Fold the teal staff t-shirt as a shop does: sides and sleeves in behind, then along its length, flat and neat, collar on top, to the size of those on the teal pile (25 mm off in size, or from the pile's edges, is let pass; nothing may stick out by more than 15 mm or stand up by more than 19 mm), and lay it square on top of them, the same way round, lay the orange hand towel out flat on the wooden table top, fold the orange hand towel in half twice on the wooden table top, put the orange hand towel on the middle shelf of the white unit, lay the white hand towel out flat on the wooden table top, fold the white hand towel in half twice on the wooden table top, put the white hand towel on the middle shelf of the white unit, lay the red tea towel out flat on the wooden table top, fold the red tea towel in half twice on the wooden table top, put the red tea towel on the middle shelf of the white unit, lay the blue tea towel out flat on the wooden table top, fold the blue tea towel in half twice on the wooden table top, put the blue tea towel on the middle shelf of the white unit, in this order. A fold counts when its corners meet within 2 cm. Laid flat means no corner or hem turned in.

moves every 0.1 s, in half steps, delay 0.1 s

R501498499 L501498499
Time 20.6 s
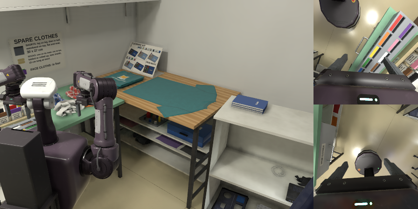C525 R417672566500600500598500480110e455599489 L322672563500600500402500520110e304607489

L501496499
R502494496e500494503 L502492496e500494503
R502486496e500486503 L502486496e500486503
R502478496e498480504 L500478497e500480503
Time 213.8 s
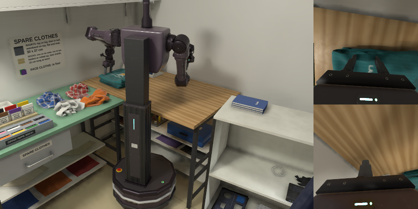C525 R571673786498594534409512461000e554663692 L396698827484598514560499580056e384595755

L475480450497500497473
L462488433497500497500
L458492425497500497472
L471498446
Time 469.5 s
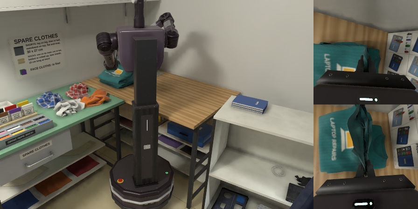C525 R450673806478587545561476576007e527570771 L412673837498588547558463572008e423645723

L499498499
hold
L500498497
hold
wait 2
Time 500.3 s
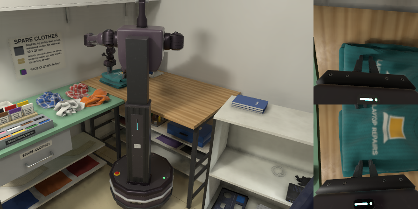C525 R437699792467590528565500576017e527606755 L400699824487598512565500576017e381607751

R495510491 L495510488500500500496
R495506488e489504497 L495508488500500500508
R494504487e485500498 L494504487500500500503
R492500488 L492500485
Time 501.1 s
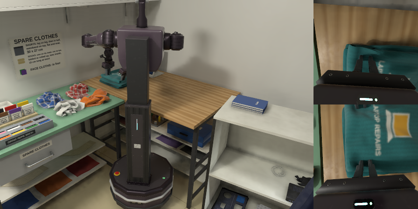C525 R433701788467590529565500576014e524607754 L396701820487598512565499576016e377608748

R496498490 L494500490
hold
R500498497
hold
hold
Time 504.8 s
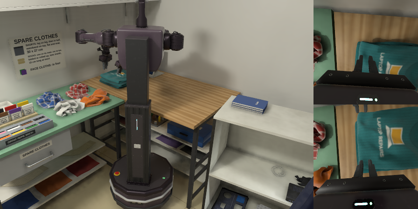C525 R428683783467590528565500576014e522598754 L393683812487598512565500576016e369599741

hold
R503500497 L500500497500500500497
R503508495 L494508500500500500497
R502520490500500500497 L486520505
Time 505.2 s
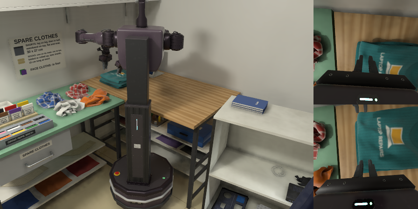C525 R428683782467590528565500576014e522598754 L393684812487599511565500576016e369599741

R502532487 L478532509
R504540486 L475538511501500501497
R503540489 L484538506
R503534495 L494534500
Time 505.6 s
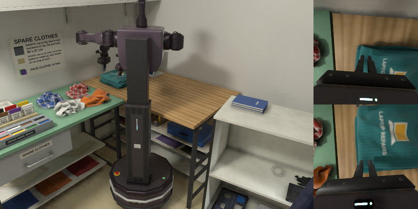C525 R428692780467590528565500576011e521603754 L388693815487598511565500576010e370602742

R503530497 L500530497500500500500
R500528497 L503528497
R500524497e493526493 L504524496
R500522500501500501497e496528493 L503522495
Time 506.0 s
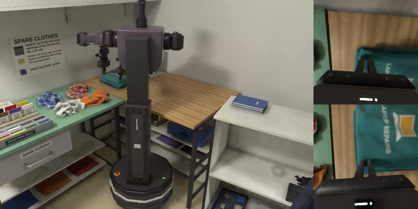C525 R428699780467590528565500576011e520608753 L388699814487599511565500576010e371604742

R500516500e495520494 L504514496
R501510499500500500503 L506508495
hold
L502502496
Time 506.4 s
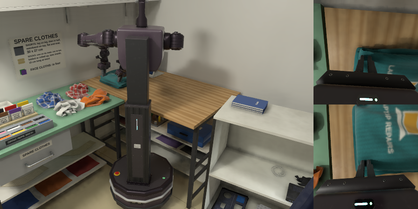C525 R428701780467590528565500576007e520610752 L389702814487598511565500576010e372605743

R501500499
hold
hold
hold
R501488499 L502488496
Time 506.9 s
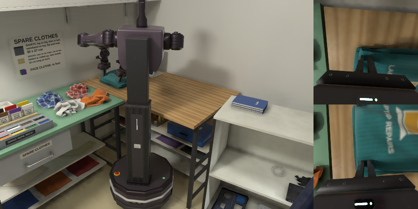C525 R427701780467590528565500576010e520610752 L389702814487598511565500576010e372605743

R501476499 L502476496
R503468497 L501466499
R503464497500500500511 L503462500500500500510
R511472506 L509470508501500501500
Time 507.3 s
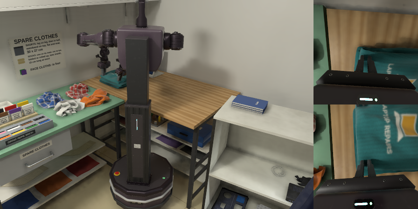C525 R428696780467590528565500576010e521608753 L389697814487598511565500576010e371603742

R520482520500500500524 L519482518503500503523
R539490541 L536490540503500503500
R555492556501500501517e536486511 L550492560503500503536
R563494565 L560492567504500504500
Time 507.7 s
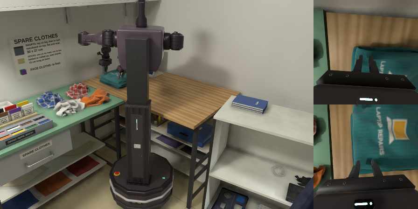C525 R433693787467590528565500576041e528605755 L394694821486598513565500576033e378604749

R561494563500500500513 L558492566504500504520
R549494550 L546494552504500504500
R534496532 L531496534504500504500
R516504515 L516504515
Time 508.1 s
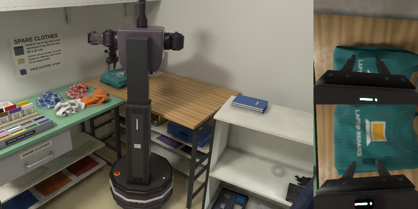C525 R445692800467590528565500576059e535604756 L405693834482597515565500576060e390605759

R505512503 L507512502
R500526497 L503526495
R499534499 L505534493
R500532500 L506530495
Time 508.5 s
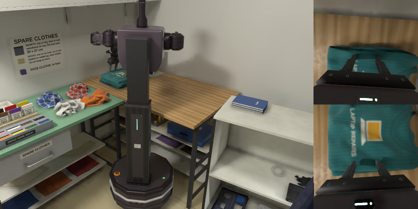C525 R446698801467590528565500576059e534607755 L407698835482597516565500576060e393607759

R503522500 L503522495
R503512497 L502510496
Re492498499 L502502496
hold
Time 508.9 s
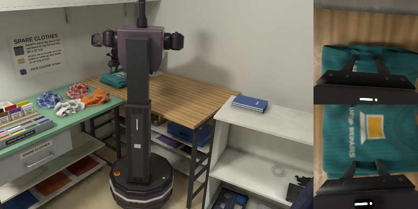C525 R446701802467590529565500576059e533608755 L407701835482597516565500576060e393609759

hold
hold
R501488499 L502490496
R501476499 L502478496
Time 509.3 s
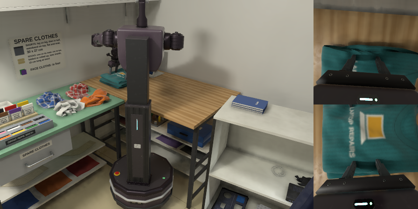C525 R446701802467590528565500576059e533608755 L407701835482597516565500576060e393608759

R501468499 L502468496e501484504
R503466497 L504464499501500501500e502478506
R511474506501500501500 L511472506504500504500e515490511
R523486520503500503500 L521482521508500509500e532500517
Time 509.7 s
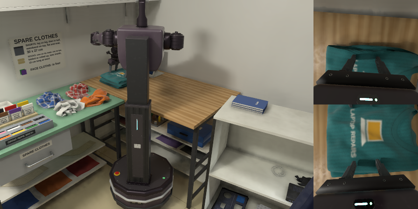C525 R447694802467590529565500576059e535604756 L408695836480597517565500576060e392605760

R539492541504500504500 L539490541511500512500
R556496557 L553492557511500512500
R563494565503500503500 L563492565511500512500
R561494563504500504500e524494500 L561492563511500512500
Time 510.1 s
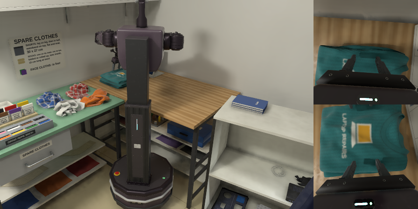C525 R455693812465589531565500576059e542604756 L416693846473594523565500576060e409606766

R551494551504500504500 L548494551512500513500
R536496535503500503500 L532494533512500513500
R516504515 L516502512
R504514502501500501500 L504510499503500503500
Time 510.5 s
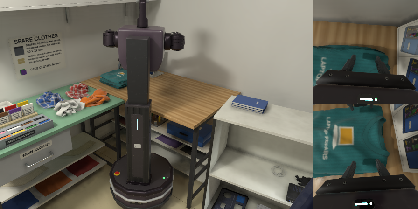C525 R465693823462587532565500576059e545603756 L426693857465589530565500576060e428608769

R499524499 L501524492
R500532500 L503532489
R500532500 L506528489503500500500
R500524497 L503520489
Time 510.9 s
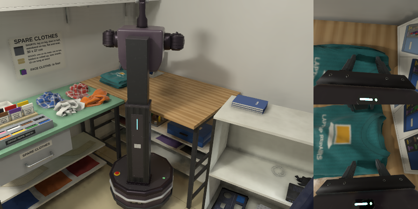C525 R465699823462587532565500576059e543608755 L426699857464588530565500576060e434612767

R502510496 L501510489e537514491
R502502496 Le534508494
hold
hold
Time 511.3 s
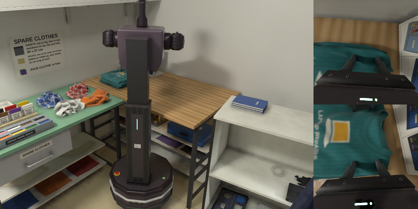C525 R465701823462586533565500576059e542609755 L427701857464588531565500576060e439614766

hold
R501492499 L501492489e511502498
R501486499 L502482490e516498500
R503478497 L503474492e475482508
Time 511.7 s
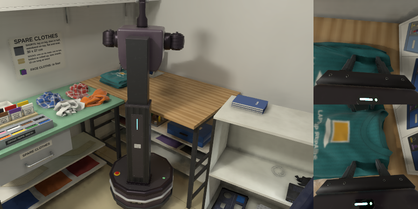C525 R464700824462587533565500576059e543608755 L427700858464588531565500576060e441614766

R503474497 L498470489
R499470496 L492468485499500499500
R498468494 L495468486497500497500
R496466490499500499500 L497466481496500496500
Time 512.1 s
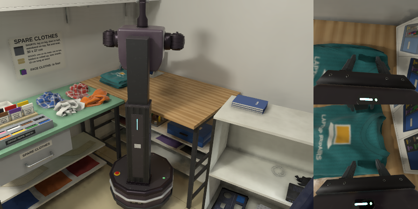C525 R464694823462587533565500576059e545605756 L426694857465589530565500576060e429607769

R494466484497500497500 L496466474493500493500
R486466475496500496500e487478503 L491466465492500491500
R478466466496500496500e484476503 L487468455492500491500e441470496
R473466460e487478503 L483466448492500491500
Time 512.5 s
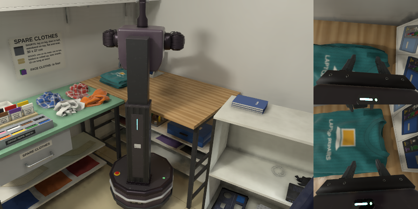C525 R461687819465588530565500576059e544599757 L424688851471592526565500576060e415600769

R469466456497500497500e483480502 L481466442492500491500
R473470457497500497500e483490502 L483470445493500493500
R478476466497500497500e486490499 L487478455493500495500
R489488478e489496499 L493488471495500497500
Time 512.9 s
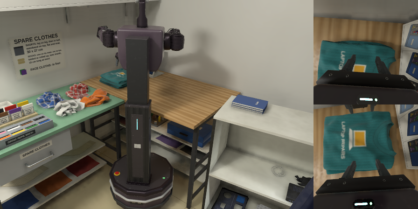C525 R455681810467590529565500576059e542596757 L420681840476595521565500576060e400595765

R496494490
L502498496
hold
hold
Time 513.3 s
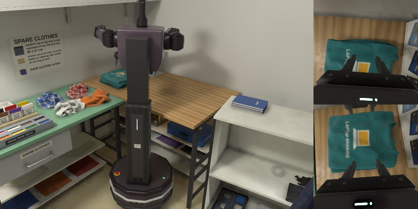C525 R454680809467590529566500576059e541595757 L420681839476595520565500576060e399594764

R508504501 L498504504501500501500
R518512505501500501500 L497510521504500504500
R529522512503500503500 L496520538505500506500
R539530516504500504503 L497528551508500509500
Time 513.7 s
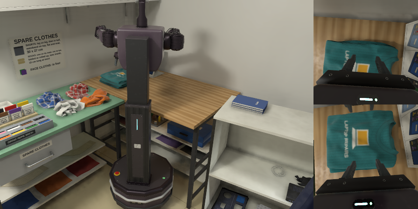C525 R457683811466589529565500576059e544597757 L419684844474594522565500576060e404596766

R539534519504500504500 L497532554509500510500
R533534513504500504500 L497532545511500512500
R522530507504500504500 L495528531512500511500
R513530502504500504500 L498528515509500508500
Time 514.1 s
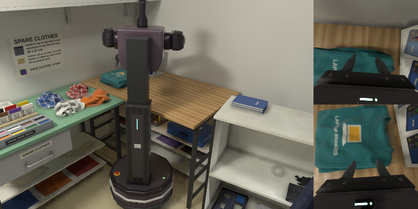C525 R464691815463587532565500576062e549602756 L418691855467590528565500576060e417603769

R506528500 L498528504505502506500
R504530499 L500528497
R500528500 L502526493501500501500
R499528499e483512499 L505524493
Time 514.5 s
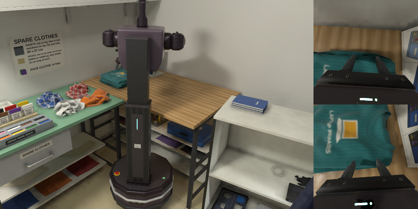C525 R465697815462587533565500576062e549606755 L418697856465588530565500576060e422607768

R500522500 L505520490
R500514500501500499497 L505514490
R501508499 L502508490
L502504490
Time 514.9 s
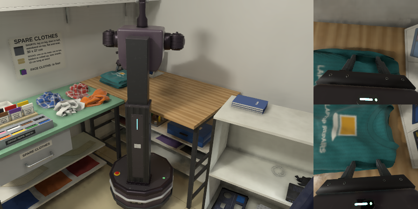C525 R464702816463587533565499576059e547608755 L418701856464588531565500576060e424610768

hold
hold
hold
hold
R501490499500500500503 L502494490
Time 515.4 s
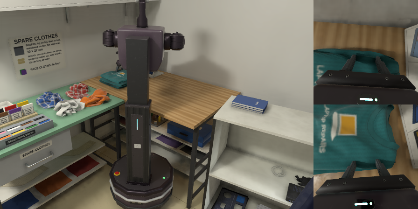C525 R464702815463587533565500576059e547608755 L418701856464588531565500576060e425610768

R501478499 L502482490
R501468499 L501472492
R500464494 L501466492
R496470490 L497470487497500497500
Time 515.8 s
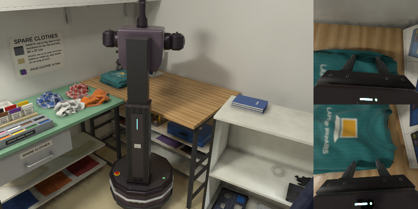C525 R464696816463587533565499576062e549605755 L418697855464588531565500576060e420606768

R490482482499500499497 L490480480495500494500
R474488467497500497500 L471488464492500491500
R459492451497500497496 L456492448491500490500
R448494439497500497500e467498502 L447492437492500488500
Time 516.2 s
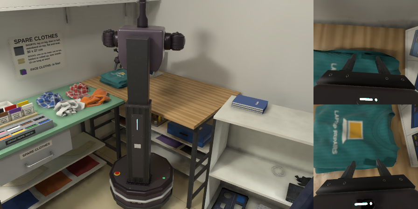C525 R459694809464588532565500576062e546604756 L413694849470592526566500576060e407602766

R443494433497500497500e462496502 L445492432492500488497
R449494436497500497500 L446494433489500488500
R458496444497500497500 L455496443488500489500
R471498461497500497500 L471496461489500491500
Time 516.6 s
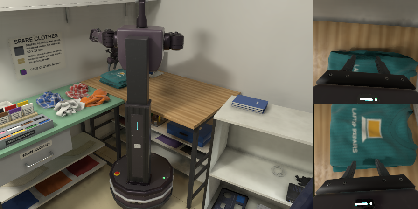C525 R447693796466589530565499576058e538604756 L401693835478596519566500576058e389599758

R483500478 L486500475493500493500
R495508491499500499497 L495508488496498496500
R499518496 L500518494
R499528499 L504526496500500500500e516508509
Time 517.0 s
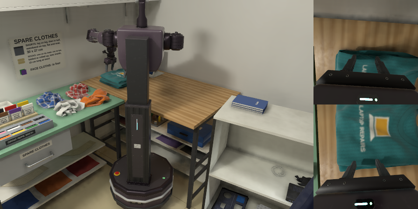C525 R444695793467590529566500576056e535606756 L399696832482597516565500576057e387600757

R500532500 L505532493
R500528500 L503528495500500500497
R501522499 L503522495
R501510499 L502510496
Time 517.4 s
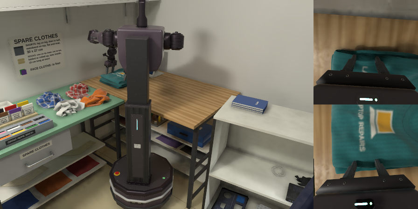C525 R444702793467590529565500576055e533609755 L399702832482597516565500576057e388602758

L502504496501500501496
L502504496500500500490
L502504496500500500503
hold
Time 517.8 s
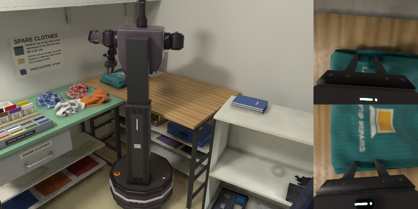C525 R444702794467590529565500576055e533609755 L399702832482597516565500576047e389602758

hold
hold
R501494499 L499496496
R501488499 L499490496
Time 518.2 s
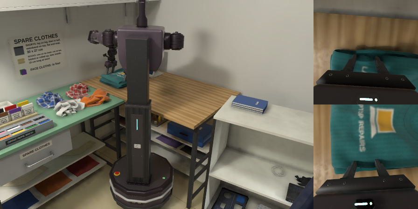C525 R444701794467590529565500576055e533609755 L399701832481597516565500576056e388602758

R501478499 L502480496
R503470497 L502472496
R502466496e501480504 L502466496
R502464496e501478504 L504462496
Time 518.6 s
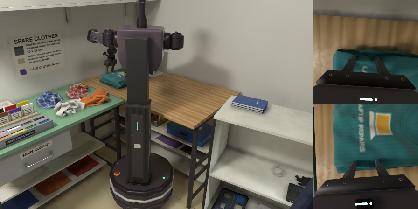C525 R444695794467590529565500576055e535606755 L399696832481597516565500576056e386600757

R502464496e505480503 L510462491
R501464499e500482503 L518462481
R501462499 L527462473
R501462499 L533460471
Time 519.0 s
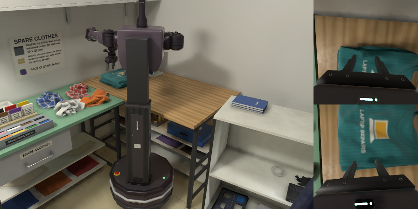C525 R444687794467590529565500576055e536601756 L404688828481597516565500576056e384596755

R503468497 L530466473
R503476497 L522476480
R500486497 L513488488
hold
